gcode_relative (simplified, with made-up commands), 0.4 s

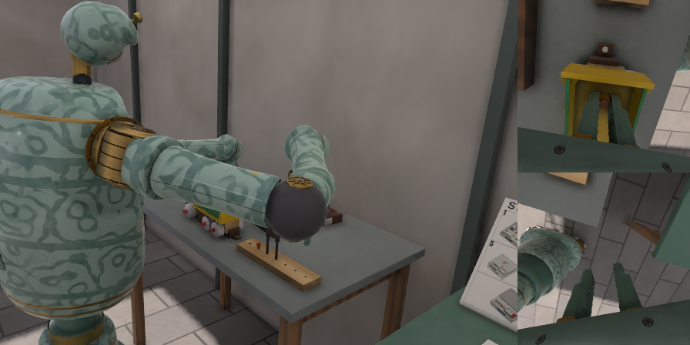R 400 -331 221, 0 0 -100, 50 -86 0, 26. L 542 153 86, -1 0 -100, -99 10 1, 13. Base. Camera -242 -958 658, 60 73 -31, 78 -62 4

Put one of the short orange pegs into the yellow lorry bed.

T2 G91 G1 X-0.5 Y-0.1 Z-6.7 A0.0 B0.0 C0.0 S0.3
